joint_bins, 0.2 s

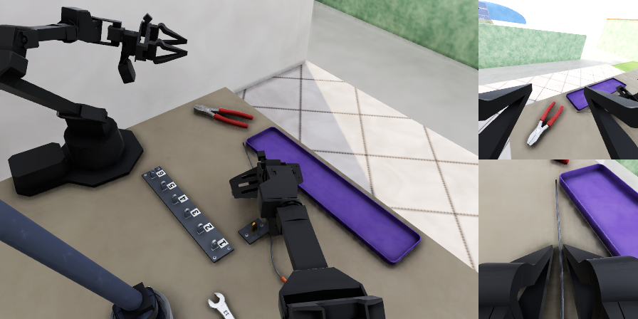R joints 65 58 45 5 35 167, 351 181 11, 23 62 -75, 96 -28 6, 13. L joints -49 -41 154 81 71 75, 318 478 224, 87 -42 -27, -42 -91 7, 66. Camera -9 -328 671, 37 62 -69, 86 -52 0

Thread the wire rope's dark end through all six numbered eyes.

128 128 128 128 128 128 39 128 128 128 128 128 128 255
